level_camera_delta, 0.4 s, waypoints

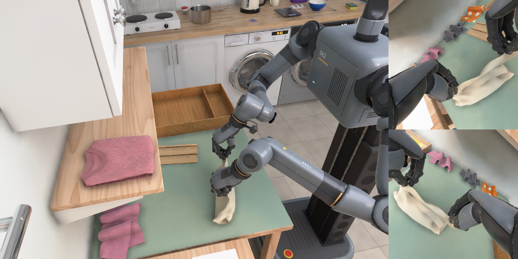R 86 743 732, 13 99 -7, -99 13 -4, 0, tips 17 46 121, 24 57 124, 6 56 124, -13 51 121. L 72 756 576, 14 99 7, 98 -13 -11, 0, tips 17 -44 121, 24 -57 124, 6 -53 122, -14 -43 57. Base. Camera 1699, -3 64 77, 100 5 0

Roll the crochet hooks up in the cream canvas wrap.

R518512499501500514500t503517493i499487495m500493497r500501500 L516511499501500514500t503482492i499511496m500506497r500500500 B500500500
